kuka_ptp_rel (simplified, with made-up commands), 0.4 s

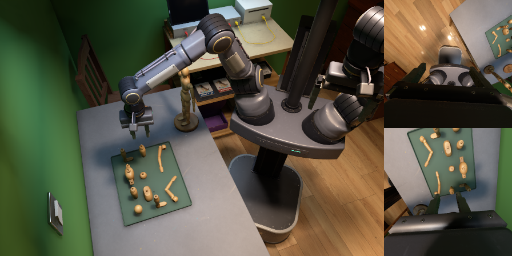R joints -3 29 -57 86 12 63 -82, 400 -509 225, 0 1 -100, 51 -86 -1, 40. L joints -41 19 1 59 -17 115 37, 371 72 547, 0 0 -100, 0 -100 0, 110. Torso joints 582. Base. Camera 971 -83 1088, -60 -23 -77, -35 94 -1

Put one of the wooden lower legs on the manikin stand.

R: PTP_REL {A1 18.05, A2 9.22, A3 9.22, A4 -9.28, A5 5.66, A6 -3.05, A7 -15.46}
